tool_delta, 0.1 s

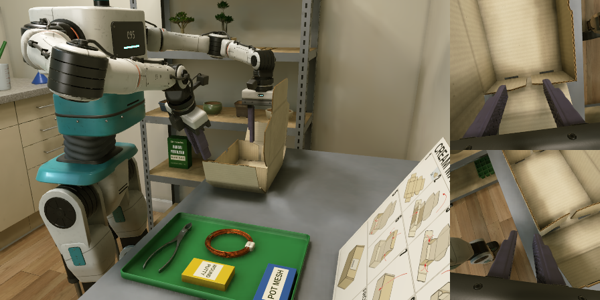R -68 346 1013, 23 87 44, 64 21 -74, 28. L 123 370 1208, 2 100 -1, -94 2 35, 62. Base. Camera 454, 0 32 95, 100 1 0

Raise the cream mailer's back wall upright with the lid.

R469519489499500519500 L500503512498500500501
